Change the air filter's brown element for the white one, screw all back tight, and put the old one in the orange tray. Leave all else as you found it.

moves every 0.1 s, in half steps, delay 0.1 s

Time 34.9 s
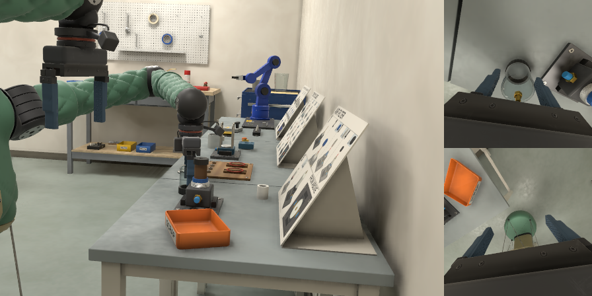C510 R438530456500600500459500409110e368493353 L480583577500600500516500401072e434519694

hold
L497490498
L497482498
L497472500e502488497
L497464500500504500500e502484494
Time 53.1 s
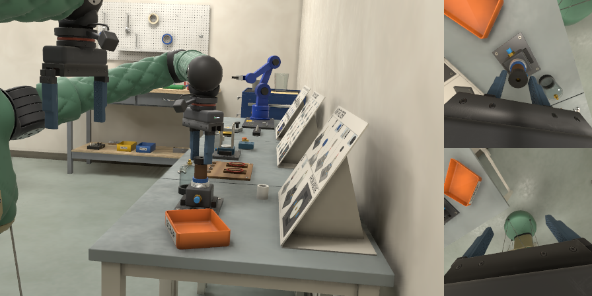C510 R438530456500600500459500409110e368493353 L489562543500600500446500584046e460504666

L498498499500608500500
L498496499498608499500e508514496
L497498500500594500500
L497496500500570500500
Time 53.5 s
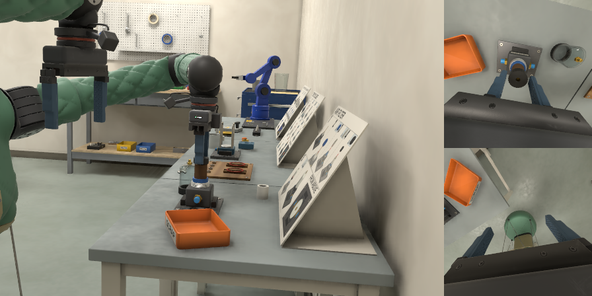C510 R438530456500600500459500409110e368493353 L490562543500600500526500597046e460507666

L497498498500540500500
hold
hold
L497496500500500500460
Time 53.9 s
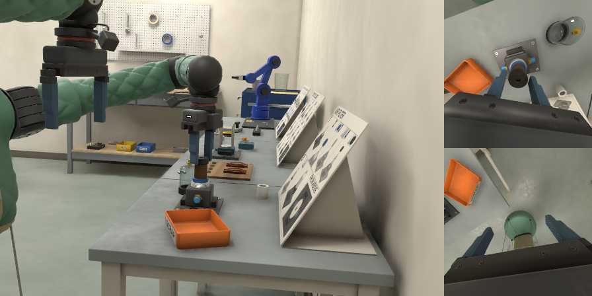C510 R438530456500600500459500409110e368493353 L489562543500600500556500583046e461509666

L497496500500500500460
L498496499500500500460
L498498499500500500490
L498498499498494499490
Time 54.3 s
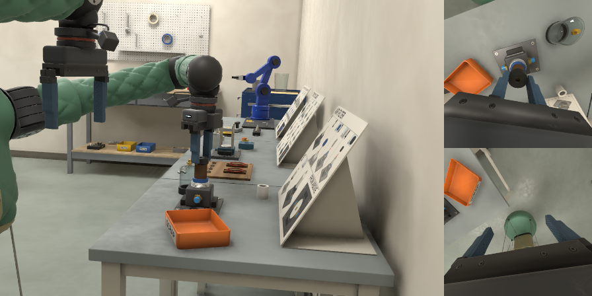C510 R438530456500600500459500409110e368493353 L489562543500600500557500582036e461509666

L498496499498470499490e502494494
L498496499500442500500
L498496499500416500500e502488494
L498496499500398500500
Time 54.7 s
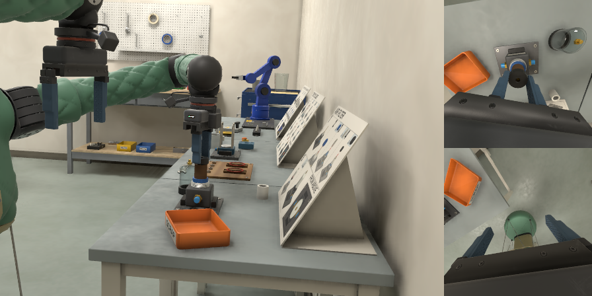C510 R438530456500600500459500409110e368493353 L489562543500600500537500593036e461507666

L498496499500392500500e502486491
L498496499500390500500
L498496499500390500500e502484491
L498496499500388500500
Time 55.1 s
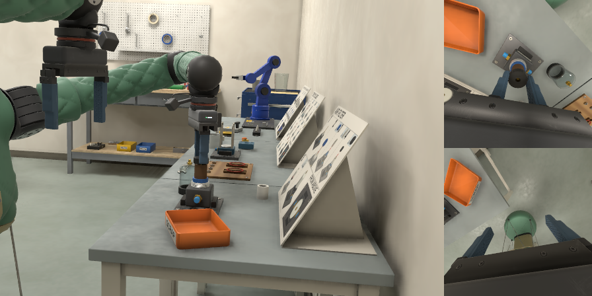C510 R438530456500600500459500409110e368493353 L489562543500600500460500592036e460505666

L499496502500388500500e500482490
L499496502500390500500
L497496500500392500500e501484488
L497496500500390500500
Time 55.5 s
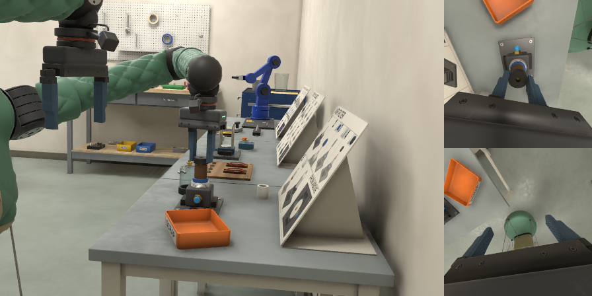C510 R438530456500600500459500409110e368493353 L489562543500600500405500531036e459501666

L497496500500388500500e501482488
L497496500500388500500e500478487
L497498500500388500500
L497496500500390500500e501482488
